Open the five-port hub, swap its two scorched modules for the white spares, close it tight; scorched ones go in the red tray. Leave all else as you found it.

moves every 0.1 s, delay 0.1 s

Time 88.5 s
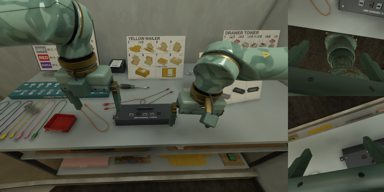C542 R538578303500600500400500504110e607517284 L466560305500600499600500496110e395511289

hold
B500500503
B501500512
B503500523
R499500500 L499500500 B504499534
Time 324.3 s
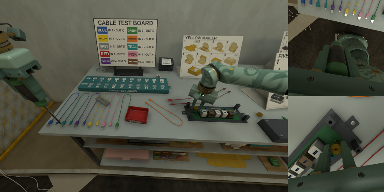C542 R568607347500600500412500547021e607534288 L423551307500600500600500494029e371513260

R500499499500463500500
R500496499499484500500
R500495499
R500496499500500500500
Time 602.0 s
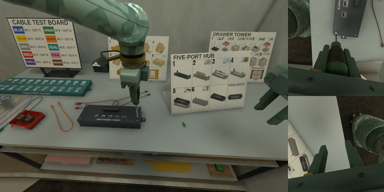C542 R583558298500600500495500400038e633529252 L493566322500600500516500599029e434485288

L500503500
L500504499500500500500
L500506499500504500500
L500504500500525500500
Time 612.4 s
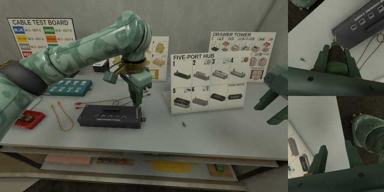C542 R583558298500600500495500400038e633529252 L493569322500600500446500584029e425535308

L500504500499556501500e500503500
L500504500499556501500e503511501
L500504500499556501500
L500503500499552500500
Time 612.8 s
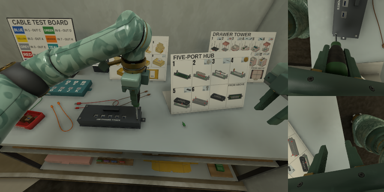C542 R583558297500600500495500400038e633528252 L493568322499600501528500596029e425536307

L500499500499533499500
L499494500500508499500
L499493499500479500500
L500496499500456500500
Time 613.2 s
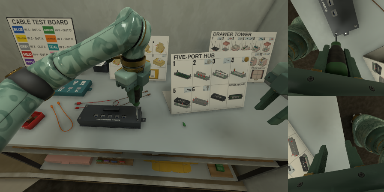C542 R583558297500600500495500400038e633528252 L493567322500600500557500582029e427540307

L500499499501447499500
L499499499501446499500
L499499498500446499500e494482497
L500499498500446499500
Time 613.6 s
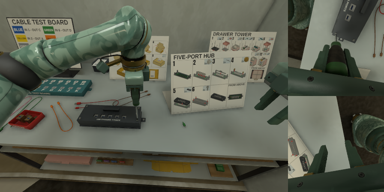C542 R583558297500600500495500400038e633528252 L493567322500600500480500598029e424530307

L500499499501446500500
L500499499501446500500
L500499499500447499500e498483496
L501499499500446499500
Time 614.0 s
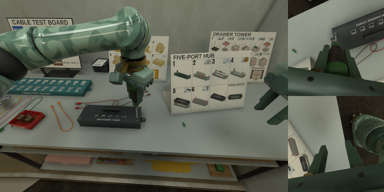C542 R583558298500600500495500400038e633529252 L493567322500600500414500551029e422522305

L501499499500446500500
L501499499500446500500
L501498499501446499500
L501498499501446499500
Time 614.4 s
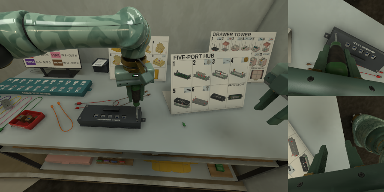C542 R583558298500600500495500400038e633529252 L493567322500600500405500470029e423513303

L500499500500446500500
L500499500500446500500
L501499500500446500500
L501499500500446499500
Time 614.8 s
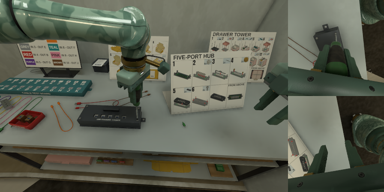C542 R583558298500600500495500400038e633529252 L494567322500600500458500409029e425504299

L500499501500446499500e509477488
L499499501500446500500
L499498500500446500500e506488493
L500499500501446500500e503496498
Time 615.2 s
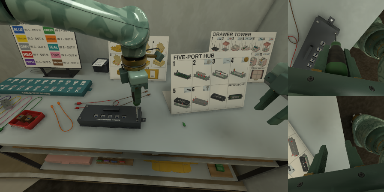C542 R583558297500600500495500400038e633529252 L494567322500600500540500408029e429494294

L499500501501446500500e500500500
L499499500500446499500e500500500
L499499500500446499500e500500500
L499499500500445500500e498502501
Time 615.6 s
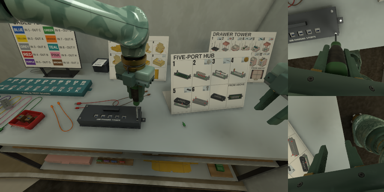C542 R583558297500600500495500400038e633529252 L494567323500600500595500468029e429493294

L499499499500446500500e498502501
L499499500500446499500e498500500
L499499499501446499500e500497498
L499500499501450500500
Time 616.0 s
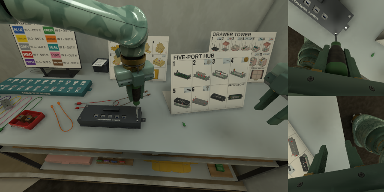C542 R583558298500600500495500400038e633529252 L493567323500600500587500549029e429493294

L499500499500469500500
hold
L499499499500499500500
L499499500500500500500
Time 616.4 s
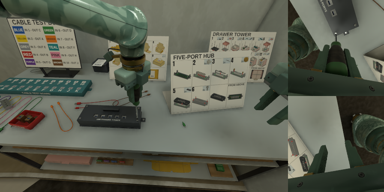C542 R583558297500600500495500400038e633528252 L493567323500600500563500578029e430490292

L500499500
L500501499
L500503499
L500505499
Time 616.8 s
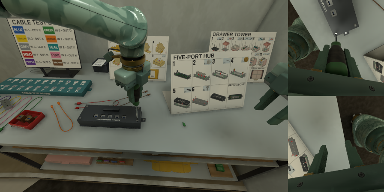C542 R583558297500600500495500400038e633528252 L493568323500600500563500578029e430490292

L500507499500504500500
L500504500500523500500
L500503500500544500500
L500503500499554500500
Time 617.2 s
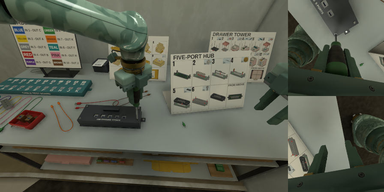C542 R583558298500600500495500400038e633529252 L493569323500600501580500560029e429493294

L501503500499556500500
L501503499499556501500
L501503499500556500500
L500503499499556500500
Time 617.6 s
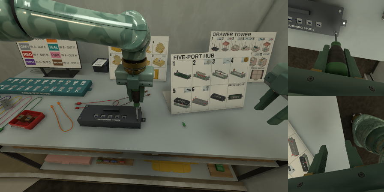C542 R583558298500600500495500400038e633529252 L494569323499600501598501480029e426502299

L500504499499556500500
L500504499499556500500
L500504498499556500500
L499504499499555500500
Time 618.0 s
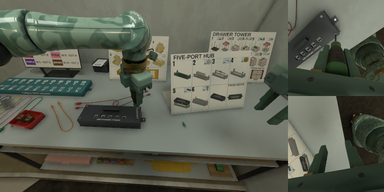C542 R583558298500600500495500400038e633529252 L494569322500600501549501413029e423512303

L499504499499556500500
L499504499499556501500
L499504499499556501500
L499504499499556501500
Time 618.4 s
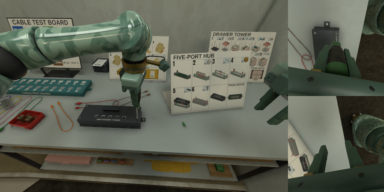C542 R583558298500600500495500400038e633529252 L494569322500600500468500405029e423521305

L499504499499557500500e503530505
L499504499499556500500
L499504499499555500500
L499504499500556500500
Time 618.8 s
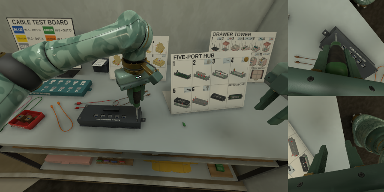C542 R583558297500600500495500400038e633528252 L493569322499600500408500462029e424531307

L499504499499556500500e500513500
L499504500499557500500e499505500
L499504500499556500500e499503500
L500504500499556501500e500503500
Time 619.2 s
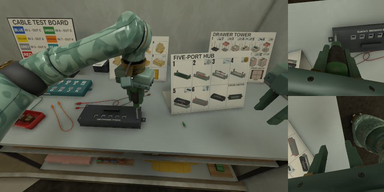C542 R583558298500600500495500400038e633528252 L493569322500600501410500544029e425535308

L500504500499556501500e500503500
L500504500499556500500e500504500
L500504500499556500500e499504500
L500504500499556500500e503510501
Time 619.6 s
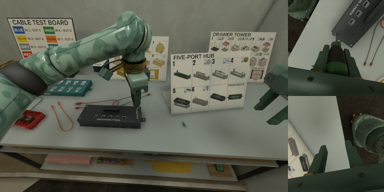C542 R583558298500600500495500400038e633529252 L493569322500600501474499597029e425536308

L500504500499556501500
L501504500499556500500
L500503500499552500500
L500499500499532499500
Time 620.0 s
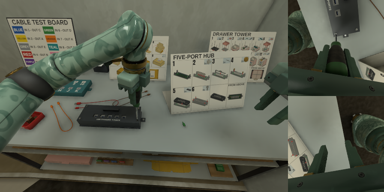C542 R583558297500600500495500400038e633528252 L493569322499600501555500583029e427540308

L500494500499508499500
L499493499500479499500
L499496498501455500500
L499499498501446500500e494483499
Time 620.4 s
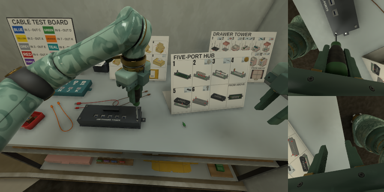C542 R583558297500600500495500400038e633528252 L493567322500600500549500587029e427539308

L499499499500445499500
L499499499500445499500
L500499499501445499500
L500499499501445499500
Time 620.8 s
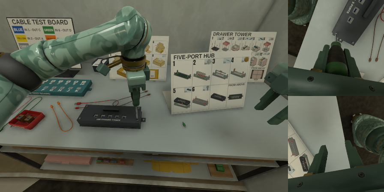C542 R583558297500600500495500400038e633528252 L493567322500600500467500594029e424531307

L500499499500445499500
L500499499500445500500
L500499499500445500500e500482496
L501499498501444499500
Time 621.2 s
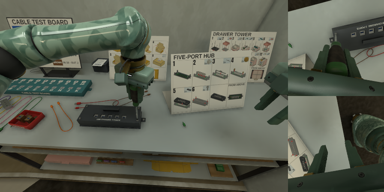C542 R583558297500600500495500400038e633528252 L493567322500600500407500537029e422521305

L501499499501445500500
L501499500500445500500
L501499500500445499500
L500499500500445499500
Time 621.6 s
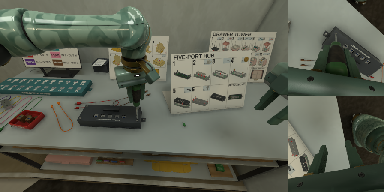C542 R583558297500600500495500400038e633528252 L494567322500600500411500454029e423512302

L500499499500445500500
L500498500500444500500
L501498500500445500500
L500499500501445500500
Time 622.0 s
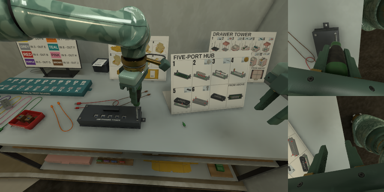C542 R583558297500600500495500400038e633528252 L494567322500600500477500403029e425502299

L500499500501445500500e510477488
L500499501500445499500e507484491
L500499501500448499500e504492495
L499500500500469500500
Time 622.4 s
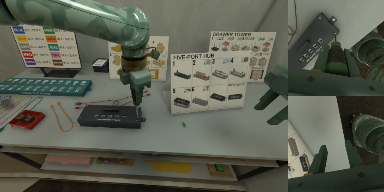C542 R583558298500600500495500400038e633528252 L494567322500600500557500418029e429494295

hold
L500499499500499500500
hold
hold
L499500499
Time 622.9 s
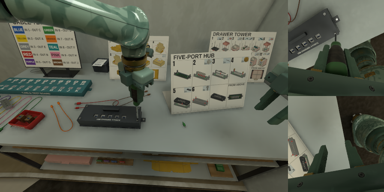C542 R583558297500600500495500400038e633528252 L494567322500600500571500430029e429493294

L498502499
L499504499
L500506500500504500500
L500504499500524500500
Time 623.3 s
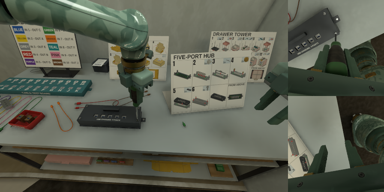C542 R583558297500600500495500400038e633528252 L494569322500600500571500429029e429493294

L500502498499546501500
L499502498499555501500
L499502498499557500500
L499502498499557500500
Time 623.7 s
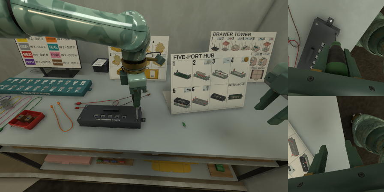C542 R583558297500600500495500400038e633528252 L494569322500600501511501401029e426500298

L499503499499558501500
L499503499499558501500
L499503499499557500500
L498503499499557500500
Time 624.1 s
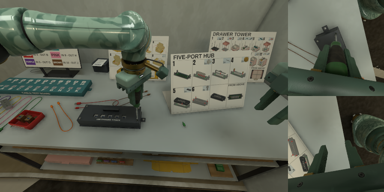C542 R583558297500600500495500400038e633528252 L493569322500600501431500428029e423511302

L499503499499558501500
L499503499499558501500
L499503499499558501500
L499503499499558500500
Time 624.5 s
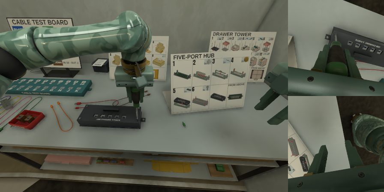C542 R583558297500600500495500400038e633528252 L493569322500600501400500507029e422521305

L499503500499558500500
L499503500499557501500
L500503500499557501500
L500503500499557500500
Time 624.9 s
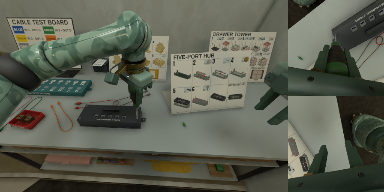C542 R583558297500600500495500400038e633528252 L493569322499600501441499581029e424531307

L499503499499558500500e502517501
L500503499499558500500e501511500
L500503499499557500500
L501503499499558501500
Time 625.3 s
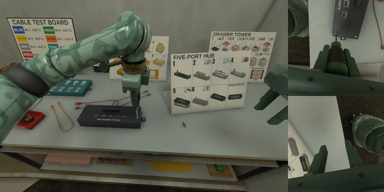C542 R583558298500600500495500400038e633529252 L493569322500600501525499597029e425537308

L501502500498554501500
L500498500498534500500
L499493499499508499500
L499493498500478499500
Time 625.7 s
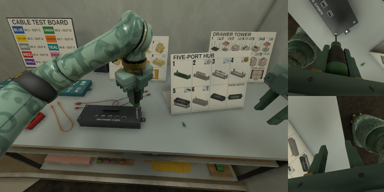C542 R583558297500600500495500400038e633529252 L493568322500600500576500565029e428542308

L499497499500455499500e493485499
L499499499500447499500
L499499499501445500500
L499499499501444500500
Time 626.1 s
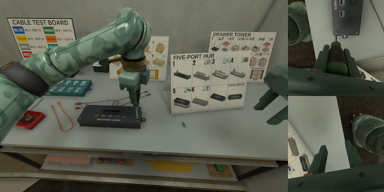C542 R583558298500600500495500400038e633529252 L493568322500600500520500598029e425536307

L500499499501444499500e496482498
L500499499500445499500
L500499499500445499500
L500498499501445500500
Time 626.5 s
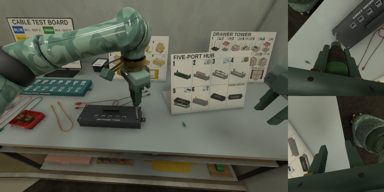C542 R583558297500600500495500400038e633528252 L493567322500600500438500579029e423527306

L500498498501445500500e500481496
L500499499500445499500
L500499499500445499500
L500499499500445500500
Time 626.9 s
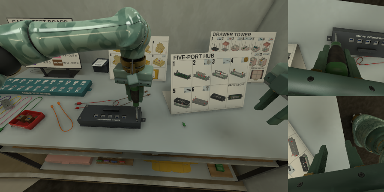C542 R583558298500600500495500400038e633529252 L493568322500600500400500505029e422518304

L501499499500445500500
L501499500501445500500
L501499500501445500500
L500498500500444499500
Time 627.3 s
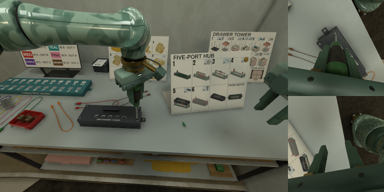C542 R583558298500600500495500400038e633529252 L493568322500600500430500428029e423508301

L500498500500445499500e507476489
L500499500500445500500
L500499500500445500500
L500498501501445500500
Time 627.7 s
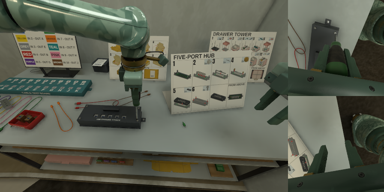C542 R583558297500600500495500400038e633528252 L493567322500600500509500400029e426498296

L499499500501449500500e504491495
L499499500500468500500
hold
hold
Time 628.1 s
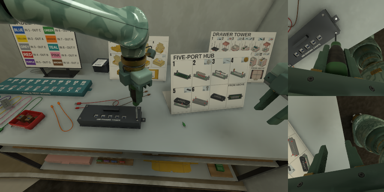C542 R583558298500600500495500400038e633529252 L493567322500600500564500423029e429493294

L500499499500500500500
hold
L500500499
hold
L501501500
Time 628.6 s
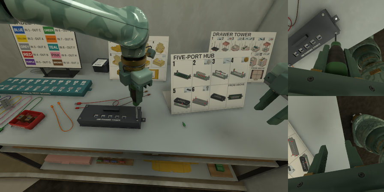C542 R583558298500600500495500400038e633529252 L493567322500600500564500423029e429493294

L501501500
L500502499
L500505499
L500506499500504500500
